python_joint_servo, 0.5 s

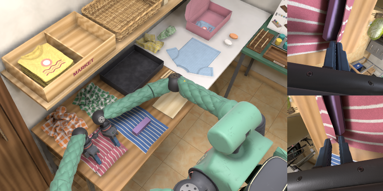R joints 72 13 -90 86 108 -97 -18, 635 139 856, -61 -3 -79, 79 4 -61, 16. L joints 81 53 -102 103 110 -96 -37, 626 293 857, -61 -3 -79, -79 -5 61, 2. Torso joints 697. Base. Camera -25 700 2474, 39 -46 -80, -73 -68 4
right.servo_j([1.260, 0.220, -1.569, 1.498, 1.887, -1.696, -0.318])
right.gripper.move(0.016)
left.servo_j([1.413, 0.916, -1.774, 1.791, 1.921, -1.669, -0.654])
left.gripper.move(0.002)
torso.move(0.697)
base.move(0.000, 0.000, 0.000)

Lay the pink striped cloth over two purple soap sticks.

left.servo_j([1.413, 0.916, -1.774, 1.792, 1.921, -1.669, -0.653])
left.gripper.move(0.016)
